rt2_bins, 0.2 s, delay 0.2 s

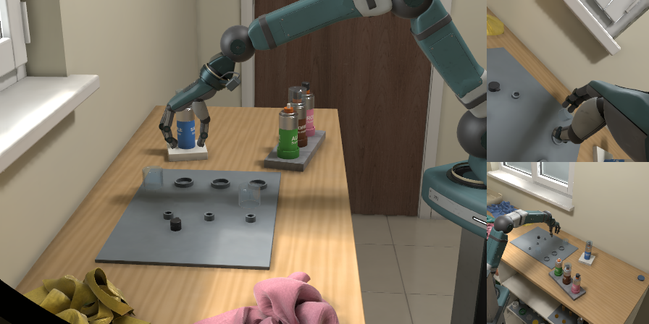R 624 -297 936, -1 0 -100, 88 -48 0, 42, tips 15 18 124, 24 75 126, 6 75 125. Base. Camera 1145 991 1411, -42 -83 -35, -89 46 -1

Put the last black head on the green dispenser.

0 147 157 118 128 128 142 144 128 128 128 128 128 128 128 128 128 128 128 128
